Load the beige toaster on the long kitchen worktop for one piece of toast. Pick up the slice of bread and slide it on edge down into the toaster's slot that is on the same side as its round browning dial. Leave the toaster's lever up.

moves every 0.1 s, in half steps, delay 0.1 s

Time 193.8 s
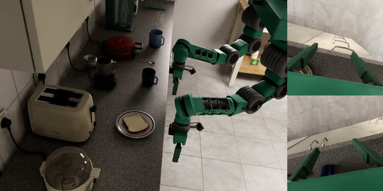C538 R563715552500600500488500401104e642680596 L554715439500600500488500401104e634673483

hold
B505500500
B518500500
B533500500
B542500500
B539500500
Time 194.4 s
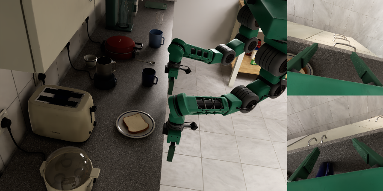C538 R552715553500600500488500401104e631680597 L542715440500600500488500401104e623673484

B524500500
hold
hold
hold
hold
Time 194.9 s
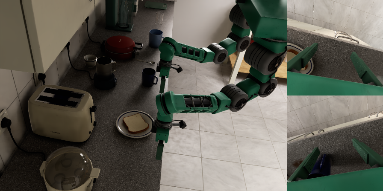C538 R546715554500600500488500401104e624680598 L537715441500600500488500401104e617673485

hold
hold
L496496493488504502460
L493490482475510505460
L488480471460518508460
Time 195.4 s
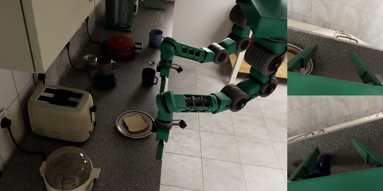C538 R546715554500600500488500401104e625680598 L536714439498600492485492401104e618674486

L485472463447524511500
L477458457436528515500
L470444455429532515460
L464432457425534514462
L458422462422534513500
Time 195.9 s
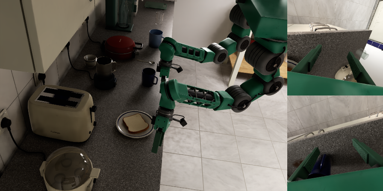C538 R546715554500600500488500401104e625680598 L530702429480581445467442426070e627681493

L454416473424536515500e548522520
L449410483424538515500e548516517
Re500500500 L445408497425540514500e546518514
L441406511427542512500
L435406526425546511500
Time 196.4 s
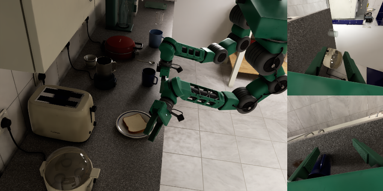C538 R546715554500600500488500401104e625680598 L517680426450532419461409488050e638686497

L436410539428548508500
L434420556429550505500
L436430570430552504500
L438446584433554499500
L440460596434556496500
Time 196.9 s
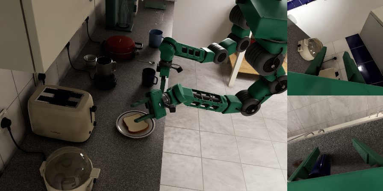C538 R546715554500600500488500401104e625680598 L503663439422489439472418550050e642689498

L444478605435558492500
L452498611439558486500
L462514613439560481500e494428500
Re501496502 L468532614441560477500e483454496
L477556609443558470500e475492492
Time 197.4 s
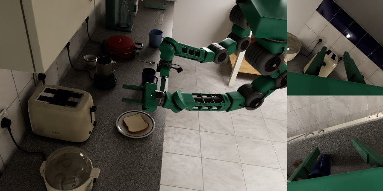C538 R546714554500600500488500401104e625679598 L490661468402482499506463593050e642679498

L489574601445556466500e470508489
L500588587445554460500e466504487
Re500498500 L508592577445554457500e457504484
L515596564444550456500e452494483
L524602553444548453500e449490483
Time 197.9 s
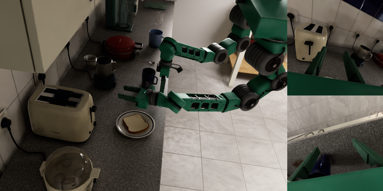C538 R546715554500600500488500401104e625679598 L490682491413524542544500590050e634680495

L531598539447546450500e443488482
L536600527446546449500e436486483
L540594513448542447500e433480486
L544586505448540447500
L541572496452536449500
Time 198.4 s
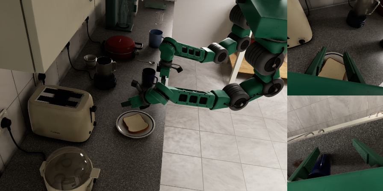C538 R546715554500600500488500401104e625679598 L498703497447571547573510567050e622677492

L538556492458532454500
L529538488469524463500
L523528491477518473500
L513516494487510485500
hold
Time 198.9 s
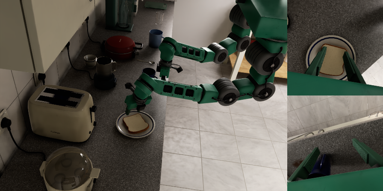C538 R546715554500600500488500401104e625679598 L505715495483593531588500547050e609670492

L500500500
hold
hold
L497502505
L495504512
L490510522
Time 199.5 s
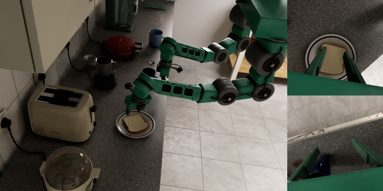C538 R546715554500600500488500401104e625679598 L505715495484594530588500547050e607670492

L485516529
L483524533
L483528533
L488536523500502500500
L495536512
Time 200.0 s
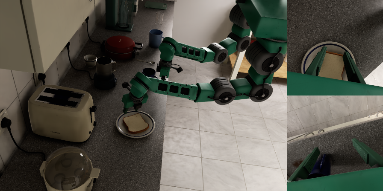C538 R546715554500600500488500401104e625679598 L502720502484594530589500547050e605671493

L500530497
L507520486
L512510477
L515504469
L519500463
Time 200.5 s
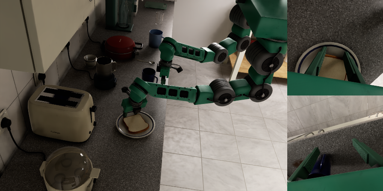C538 R546715554500600500488500401104e625679598 L503726500485594531589500546050e607673493

L520500462
L519500463
L519502463
L519500463
L518500466
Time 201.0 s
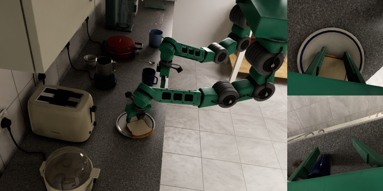C538 R546715554500600500488500401104e625679598 L507726492484594531589500546050e610673491

L514500473
L509500482498500501500
L505494490498500504500
L502484496498502507500
L500472494494506515500
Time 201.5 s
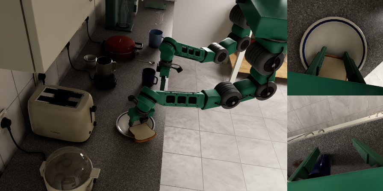C538 R546715554500600500488500401104e625679598 L510726486483594530589501546050e612674490

L502464490491510526500
L507464484489512533500
L511466475487512534500
L511466470488512536500
Re500498500 L514468464488512536500e558528513
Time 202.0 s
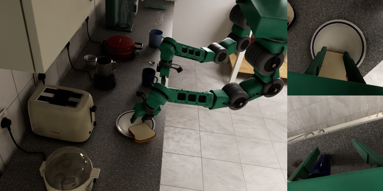C538 R546715554500600500488500401104e625679598 L512717482463590524589527537050e626678493

L517474462490512535500
L519476458488512536500
L519480455488512536500
L521486453487512534500
L521490453487512534500
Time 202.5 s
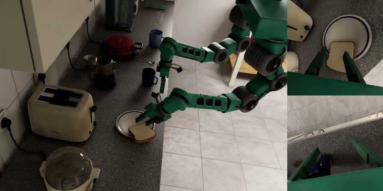C538 R546715554500600500488500401104e625679598 L516711473441578522581554525050e637683496

L519492455488512536500
L519500458490512535500
L518504459488512536500
L516508463487512534500
L515514469487512534500
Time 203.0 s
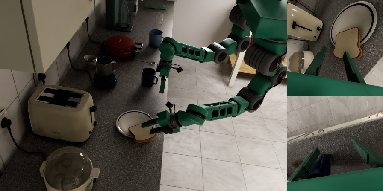C538 R546715554500600500488500401104e625679598 L521710461421557522560579509050e647688503

L512520474488512536500
L509526479488512536500
L505530488490512535500
L502534493490510532500
L499528498492506522500
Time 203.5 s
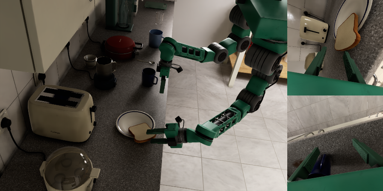C538 R546715554500600500488500401104e625679598 L523715456410534527534594496050e648692505

L498524501495502512500
hold
hold
hold
L500500500
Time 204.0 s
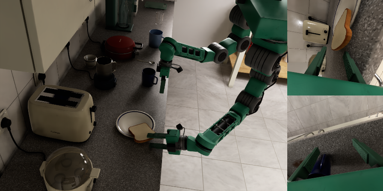C538 R546715554500600500488500401104e625679598 L523719456408528527527596492050e648693506

hold
L498500501
L495500504500502500500
L491500508
L486500512
L482500516
L479500515
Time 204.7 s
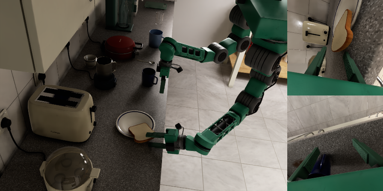C538 R546715554500600500488500401104e625679598 L522719457408528528527596492050e648694505

L479500515
L479500515
L483500514498502501500
L488500510
L494500505
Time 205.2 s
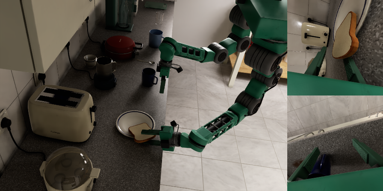C538 R546715554500600500488500401104e625679598 L517719461408528528526596492050e647694503

hold
hold
L500500500500500500460
hold
hold
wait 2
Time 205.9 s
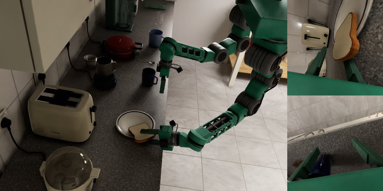C538 R546715554500600500488500401104e625679598 L516719462408527529526596491046e647694503

hold
hold
hold
L500500500500500500497
hold
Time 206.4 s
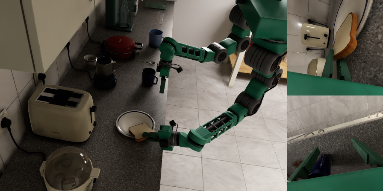C538 R546715554500600500488500401104e625679598 L516719462408527529526596491011e647694503

hold
hold
hold
L500494500
L502486499
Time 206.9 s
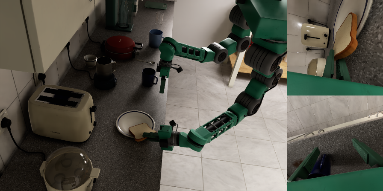C538 R546715554500600500488500401104e625679598 L516719462408527529526596491008e647694503

L502474499496500498500
L503466497489500493500
L503454497480500488500
L503448497473500486500
L500444497469504485500
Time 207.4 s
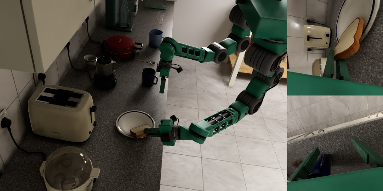C538 R546715554500600500488500401104e625679598 L516710461410536525532593480008e648692504

L499444498465508483500
L497444497463510484500
L497444500464512486500
L494448500464512486500
L492446499463512487500
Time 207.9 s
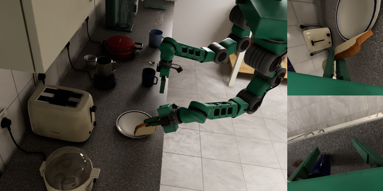C538 R546715554500600500488500401104e625679598 L516696461418554518540577450008e644688500

L490450498463512487500
L489452499464512488500
L489460499468512490500
L489466499475510492500
L492478499482506494500
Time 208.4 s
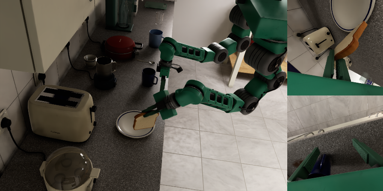C538 R546715554500600500488500401104e625679598 L513686460424564509540557428008e637686496

L494486500489504496500
L497494500
hold
hold
hold
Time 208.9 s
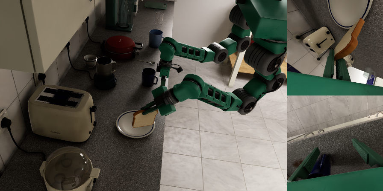C538 R546715554500600500488500401104e625679598 L512683460426567506540551424008e634685494

hold
hold
hold
hold
hold
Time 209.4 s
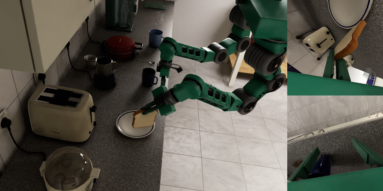C538 R546715554500600500488500401104e625679598 L512683460426567506540551424008e634685494

hold
hold
hold
hold
hold
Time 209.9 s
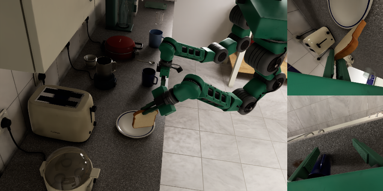C538 R546715554500600500488500401104e625679598 L512683460426567506540551424008e634685494

hold
L498496501494502500500
L496490501490502498500
L490480501483506496500
L486472499478508495500
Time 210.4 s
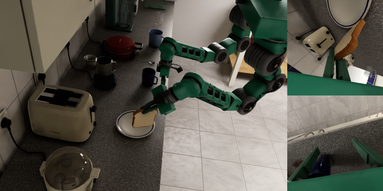C538 R546715554500600500488500401104e625679598 L512682460427568503539546420008e633684494

L480464498471510493500
L476460499465512493500
L472458500462514493500
L470460502462514493500
L467460502462514493500
